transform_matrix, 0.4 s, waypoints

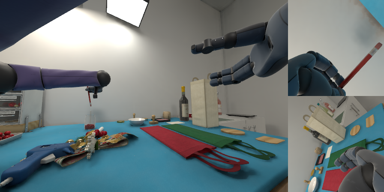R 503 -19 224, 47 88 -7, 79 -45 -40, 83, tips 17 -11 104, 26 92 107, 7 92 107. L 683 564 232, -12 99 -8, -99 -12 0, 1, tips 17 -31 105, 26 -48 106, 7 -48 106. Camera 271 34 144, 92 37 8, 38 -93 0
right matrix: 0.386 0.794 0.469 0.503 -0.134 -0.455 0.881 -0.019 0.913 -0.403 -0.069 0.224; gripper: 0.083; thumb: 0.017 -0.011 0.104; index: 0.026 0.092 0.107; middle: 0.007 0.092 0.107
left matrix: 0.007 -0.992 -0.124 0.683 -0.079 -0.125 0.989 0.564 -0.997 0.003 -0.080 0.232; gripper: 0.001; thumb: 0.017 -0.031 0.105; index: 0.026 -0.048 0.106; middle: 0.007 -0.048 0.106

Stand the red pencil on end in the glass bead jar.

right matrix: 0.385 0.795 0.469 0.503 -0.135 -0.454 0.881 -0.019 0.913 -0.402 -0.068 0.224
left matrix: -0.008 -0.992 -0.125 0.686 -0.004 -0.125 0.992 0.566 -1.000 0.009 -0.003 0.195; gripper: 0.000; thumb: 0.017 -0.047 0.099; index: 0.026 -0.036 0.100; middle: 0.007 -0.041 0.103
